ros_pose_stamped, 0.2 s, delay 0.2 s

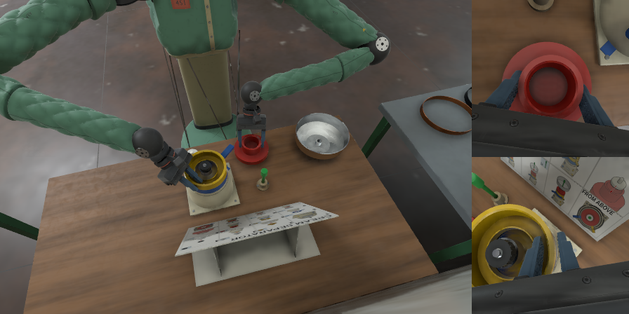R 734 -92 161, 31 49 -81, 84 -54 0, 22. L 539 136 54, 48 -10 -87, -21 -98 0, 79. Camera 1131 0 895, -54 6 -84, 18 98 -4
right_pose: {position: {x: 0.7343, y: -0.0918, z: 0.1613}, orientation: {x: -0.835, y: -0.457, z: -0.268, w: 0.147}}
right_gripper: {position: 0.0221}
left_pose: {position: {x: 0.5393, y: 0.1364, z: 0.0543}, orientation: {x: 0.961, y: -0.102, z: 0.254, w: 0.027}}
left_gripper: {position: 0.0792}

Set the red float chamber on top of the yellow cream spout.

right_pose: {position: {x: 0.7176, y: -0.1123, z: 0.1935}, orientation: {x: -0.838, y: -0.454, z: -0.265, w: 0.145}}
left_pose: {position: {x: 0.5428, y: 0.1466, z: 0.1156}, orientation: {x: 0.960, y: -0.114, z: 0.253, w: 0.030}}
left_gripper: {position: 0.0693}
